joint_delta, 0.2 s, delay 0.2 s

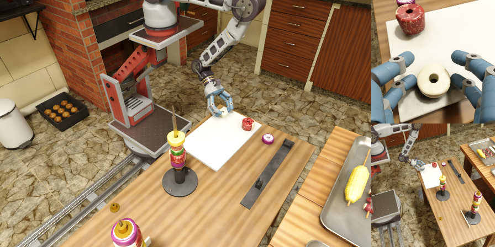R joints -8 88 131 24 -90 108, 597 -41 47, 76 -29 -58, -36 -93 0, 48, tips 19 -32 147, 18 32 147, -18 32 147, -18 -32 147. Torso joints 555. Base. Camera 1068 -861 826, -49 55 -68, 77 63 -4

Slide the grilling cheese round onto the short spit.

R503508487497504496492t500503499i500496500m500496499r500504499 B500500500
